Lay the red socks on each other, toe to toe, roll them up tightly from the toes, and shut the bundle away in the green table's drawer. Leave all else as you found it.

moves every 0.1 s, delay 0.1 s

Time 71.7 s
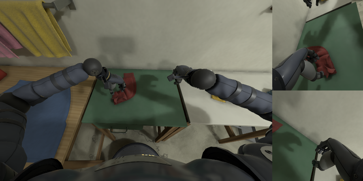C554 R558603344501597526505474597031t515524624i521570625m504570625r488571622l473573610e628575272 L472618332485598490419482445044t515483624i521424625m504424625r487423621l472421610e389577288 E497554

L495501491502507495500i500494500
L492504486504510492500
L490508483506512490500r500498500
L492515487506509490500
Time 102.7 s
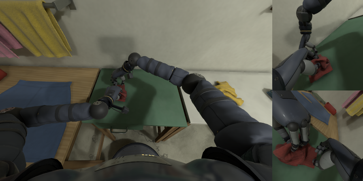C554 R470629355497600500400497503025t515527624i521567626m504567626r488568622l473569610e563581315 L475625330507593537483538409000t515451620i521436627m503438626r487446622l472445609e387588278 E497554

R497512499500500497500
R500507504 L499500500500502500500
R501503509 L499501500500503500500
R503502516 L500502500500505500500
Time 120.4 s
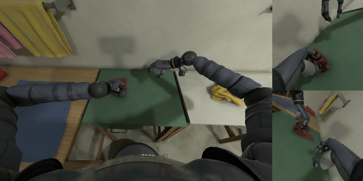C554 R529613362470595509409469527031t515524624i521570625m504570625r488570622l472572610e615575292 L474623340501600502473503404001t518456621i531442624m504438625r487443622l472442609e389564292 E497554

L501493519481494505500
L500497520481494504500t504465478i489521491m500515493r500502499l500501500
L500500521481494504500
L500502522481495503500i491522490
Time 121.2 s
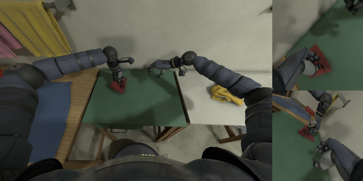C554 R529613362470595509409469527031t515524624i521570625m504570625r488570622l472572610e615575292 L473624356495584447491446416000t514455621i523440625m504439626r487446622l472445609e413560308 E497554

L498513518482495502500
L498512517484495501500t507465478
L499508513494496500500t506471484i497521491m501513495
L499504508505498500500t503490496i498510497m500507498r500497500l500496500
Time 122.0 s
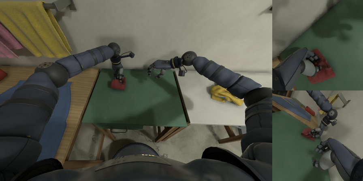C554 R529613362470595509409469527031t515524624i521570625m504570625r488570622l472572610e615575292 L473629364498582443498443418009t515464624i521441626m504440625r487441622l472438609e421562311 E497554

L500500505513500500500t501512500i500493500m500494500r500494500l500494500
L499499504513500499500t500507500i500498500m500498500r500497500l500498500
L500499504513500499500t500510499i500493500m500493500r500493500l500493500
L500499505513500500500t500505499i500497500m500497500r500496500l500496500
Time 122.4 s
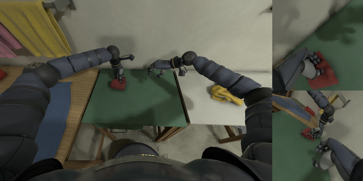C554 R529613362470595509409469527031t515524624i521570625m504570625r488570622l472572610e615575292 L473629367499591460497460409026t516476625i521435625m504436625r487435622l472433609e414561308 E497554

L500491505511500500500t500507499i500494500m500494500r500493500l500493500
L500482504508500499500t500505499i500495500m500495500
L500476502507499499500t499506500i500494500m500494500r500494500l500494500
L500475499507500500500t500499501e492485498
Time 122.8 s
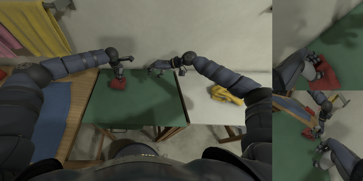C554 R529613362470595509409469527031t515524624i521570625m504570625r488570622l472572610e615575291 L473624369499596474497474404040t515484623i521429625m504429625r487428622l472426609e410559307 E497554

L500482499505500500500t500496501
L500493499
L500499500
hold
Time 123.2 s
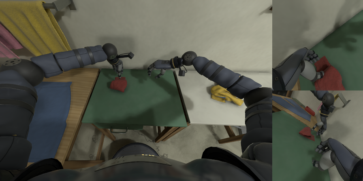C554 R529613362470595509409469527031t515524624i521570625m504570625r488570622l472572610e615575292 L473618369500598480497480402040t515482624i521426625m504426625r487425622l472423609e408556306 E497554

hold
hold
hold
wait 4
L499500493503501500500t500501500i500498500m500498500r500498500l500498500
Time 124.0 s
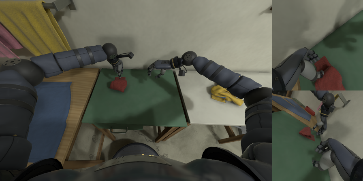C554 R529613362470595509409469527031t515524624i521570625m504570625r488570622l472572610e615575292 L473618369500598479497479402040t515481624i521426625m504426625r487425622l472423609e408556306 E497554

L498500485506503500500t500504500i500495500m500495500r500496500l500496500
L496500472511505499500i500496500
L496500463516506499500
L496502461517506498500
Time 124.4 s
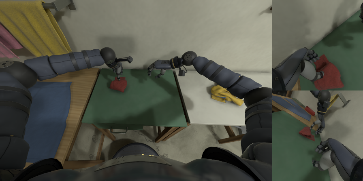C554 R529613362470595509409469527031t515524624i521570625m504570625r488570622l472572610e615575291 L472618361499600492492492401047t515484624i521422625m504421625r487422622l472420609e398557300 E497554

L497506466516505498500e475510480
L498514477513504499500e485513486
L500519489511502499500e492517491
L500522496509501499500
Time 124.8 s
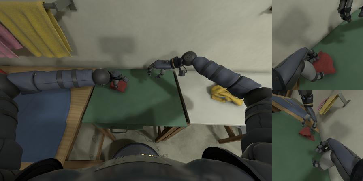C554 R529613362470595509409469527031t515524624i521570625m504570625r488570622l472572610e615575292 L471622350502599515485515402048t515485624i521422625m504421625r487421622l472419609e391563294 E497554

L500522499507500499500
L499517499505500499500
L500511499504500499500t500498500i500502500m500503500r500502500l500502500
L500506499503500499500t500490499i500504500m500502500r500505500l500505500
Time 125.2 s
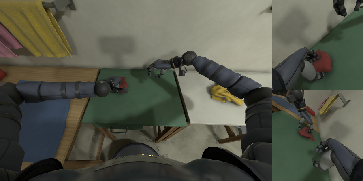C554 R529613362470595509409469527031t515524624i521570625m504570625r488570622l472572610e615575292 L471629349503597525485525404048t515485624i521422625m504421625r487421622l472419609e390569292 E497554

L500503499503500499500t501480497i500510499m500505500
L500503499503500500500t503466490i500518496m501509498r501505500l500504500
L500502498503500500500t504460483i500524494m501513497r501505499l501504500
L500502498503500499500t503471486i499521494m501513497r500507500l501506500
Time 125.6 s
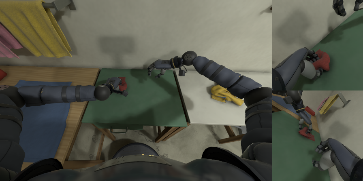C554 R529613362470595509409469527031t515524624i521570625m504570625r488570622l472572610e615575292 L471630350504595530486531406016t517461620i521431624m504427624r487426622l472425609e389571290 E497554

L499503498503500499500t502484493i499517495r500507500l500507500
L499503498502500500500t501488495i499517496m500509499r500506500l500506500
L499503498502500500500t501485494i500518496m500509499r500505500l500505500
L500503498503500500500m500509498r500505499
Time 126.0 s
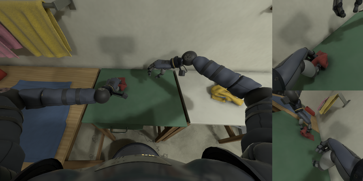C554 R529613362470595509409469527031t515524624i521570625m504570625r488570622l472572610e615575292 L471630349505593535486536408009t517456619i521433624m504432624r488433622l472432609e389573289 E497554

L500504498503500500500t502480491i499520494m500510497r500505499l500503500
L499504498503500500500t502478489i499521493m500511497r500505499l500503500
L499504498502500499500t502475486i499524491m500512496l500503500
L499505498502500499500t503473484i500526490m501513495r500504500
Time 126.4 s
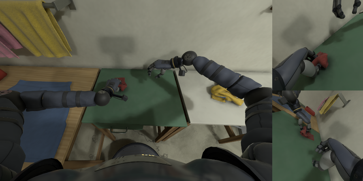C554 R529613362470595509409469527031t515524624i521570625m504570625r488570622l472572610e615575292 L471630349506591541486541410007t518456620i520433625m504434625r487436622l473436609e388575288 E497554

L499505499503500500500t503472483i500527490m501514495l500502500e500502499
L499505499503499500500r500504500
L500505499502499500500t502472483
L500505498502500500500t502471482i496528489m501515494r501505499l500501500
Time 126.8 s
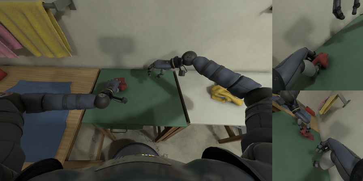C554 R529613362470595509409469527031t515524624i521570625m504570625r488570622l472572610e615575292 L471631349507589545487546412006t519455620i524434626m504434625r487437623l472438609e388577287 E497554

L499506498502500500500l500501500
L499505496501500500500
L498503493l500501500
L497503484t503471482r500503499
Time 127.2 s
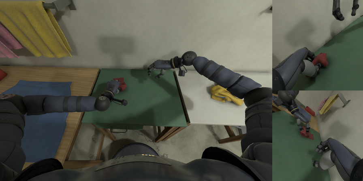C554 R529613362470595509409469527031t515524624i521570625m504570625r488570622l472572610e615575292 L471631347507587549487549414005t518455620i516434626m504435625r488439622l472439609e388578286 E497554

L496502474
L496501468i504529489r500503499e493503490
L496501470l500501500e494502492
L498502481t503470482
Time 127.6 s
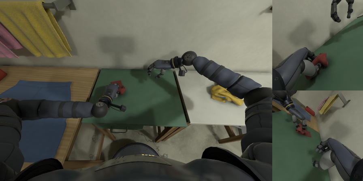C554 R529613362470595509409469527031t515524624i521570625m504570625r488570622l472572610e615575292 L470630335507587549487549414005t518455620i518434626m505435625r487440622l472440609e385579282 E497554

Li502529488m500515494r500503499
hold
Lt502470481i501530488r500504499
L499502499l500501500
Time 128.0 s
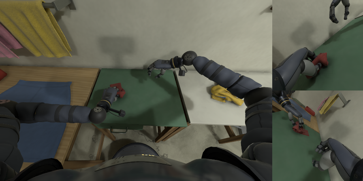C554 R529613362470595509409469527031t515524624i521570625m504570625r488570622l472572610e615575292 L470630333507587548487549414005t519454620i519434626m504435625r487440622l472441609e384579281 E497554

L499501494
L499500489498500500500m501515494
L499498495491499501500t501469480m501515494
L500495504484499503500
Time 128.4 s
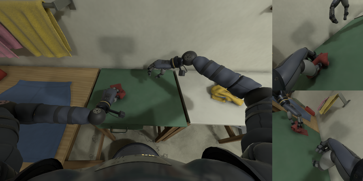C554 R529613362470595509409469527031t515524624i521570625m504570625r488570622l472572610e615575292 L469630331507588546487547413005t521455621i524435626m504436625r487442622l472442609e384578281 E497554

L500492510481499503500t500468480m500515494
L500489513481499503500l500501500e505473517
L500486515481498503500i495529488m500515494r500502500e506471518
L500484517481497502500t500467479r500502500e509474517
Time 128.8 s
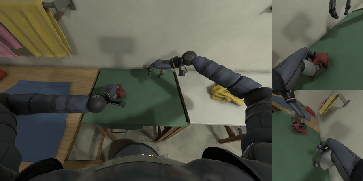C554 R529613362470595509409469527031t515524624i521570625m504570625r488570622l472572610e615574292 L469626334502598521487521403004t521456621i524435626m504437626r487443622l472442609e386568288 E497554

L500486517480496502500r500502500e511476517
L500489517480496502500i495529487m501515493r500502500l500501500
L500493519481496501500t500466478
L500497521481495501500
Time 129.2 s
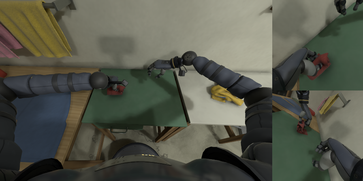C554 R529613362470595509409469527031t515524624i521570625m504570625r488570622l472572610e615575292 L469621341499600492493492401004t521456621i522436626m504438625r487444622l472443609e391560295 E497554

L499500522481495501500i499530487
L499502522481495500500
L499506521481495500500
L499509521481495500500t501465478m500514494
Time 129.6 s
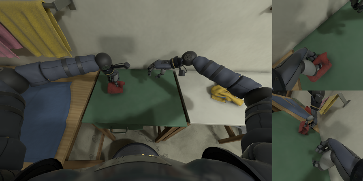C554 R529613362470595509409469527031t515524624i521570625m504570625r488570622l472572610e615575292 L469621350500593464500464407004t521457621i523436626m504439625r487445622l472444609e401559302 E497554

L499512520481495499500
L498513519481495499500r500501499
L498513519482495499500
L499512518484495499500t500466480i497528488l500501500
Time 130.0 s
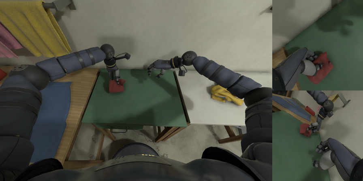C554 R529613362470595509409469527031t515524624i521570625m504570625r488570622l472572610e615575292 L468625357504579439505439421004t521457622i523437626m503440625r487445622l472444609e415563308 E497554

L499508512495496500500t499473486i497524491m501511496
R500500500 L498503508507498501500t498476488i498522492m501509496
L497500505512500501500t498483492i500517494m501507497r500499500l500498500
L498500504513500501500t496498499i499508497m501502499r500495500l500494500e484493496
